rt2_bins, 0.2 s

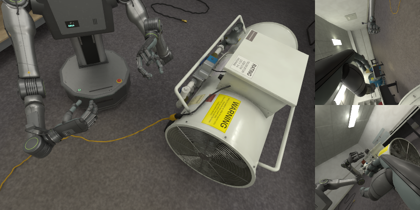R 641 -86 698, -83 55 -2, 53 81 23, 46, tips 18 24 148, 25 87 149, 5 87 149, -15 88 145, -33 90 130. L 644 243 803, 91 19 -36, -25 96 -12, 52, tips 19 -21 148, 28 -91 149, 7 -91 149, -12 -48 79, -26 -46 70. Camera 1114 -5 1355, -46 29 -84, 38 92 11

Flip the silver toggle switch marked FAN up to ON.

0 128 128 143 128 128 128 153 128 128 128 128 128 128 128 128 128 128 128 128 128 128 128 128 128 143 128 128 128 137 128 128 128 128 128 128 128 128 128 128 128 128 128 128 128
